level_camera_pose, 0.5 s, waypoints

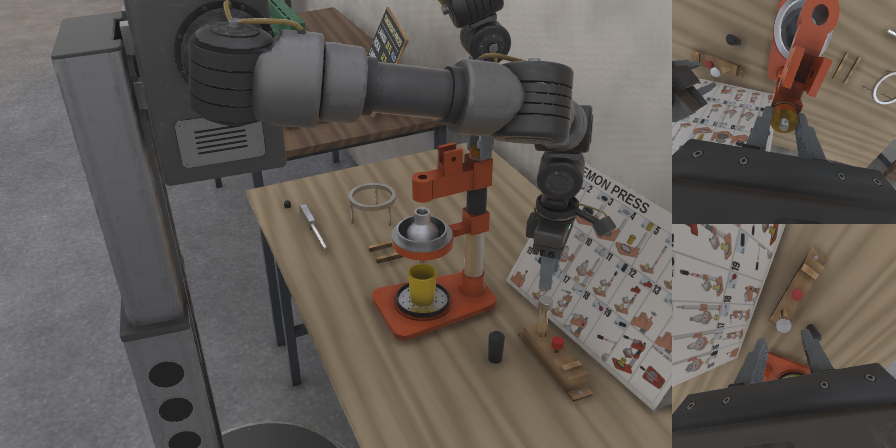R 332 792 1019, 0 100 0, -45 0 -89, 45. L 229 622 1190, 0 100 0, -41 0 91, 31. Base. Camera 973, -4 54 84, 100 6 0
R583698505500600500455500411045 L557655547500600500459500591031 B500500500

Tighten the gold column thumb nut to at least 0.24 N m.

R583698505500600500456500410045 L557655547500600500456500590041
